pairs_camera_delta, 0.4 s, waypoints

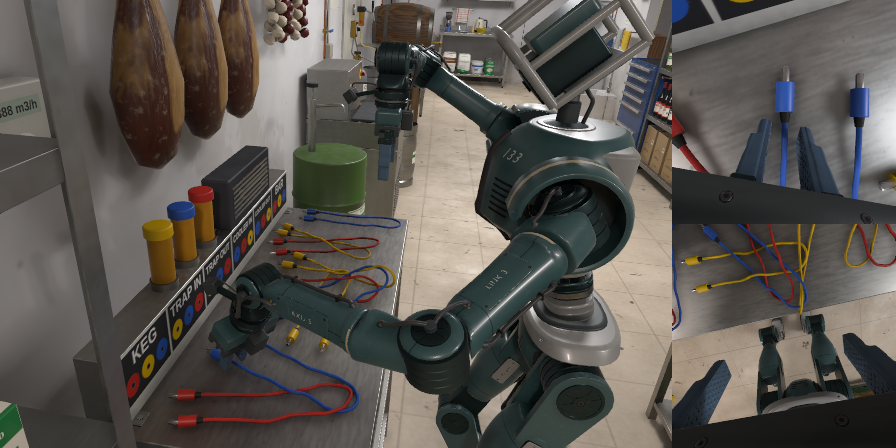R 103 -121 1060, -3 91 42, 19 -40 90, 110. L -189 246 952, -33 71 63, 68 -29 68, 26. Base. Camera 647, 3 -91 -42

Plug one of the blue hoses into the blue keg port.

R: position x=+0 y=+0 z=+0 | L: position x=-4 y=-17 z=+7 rotation rx=+0.1 ry=-3.0 rz=-1.3 | base forward=+0 left=+0 turn_left=+0.0
